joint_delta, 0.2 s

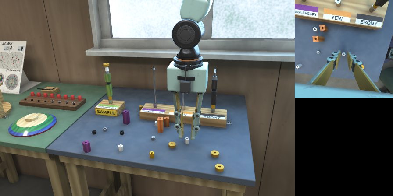R joints 3 41 123 0 16 88, 658 -34 48, 0 0 -100, -100 1 0, 29. Torso joints 156. Base. Camera 562 721 515, 27 -87 -41, -96 -28 -5

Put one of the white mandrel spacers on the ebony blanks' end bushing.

R500511503499483501500
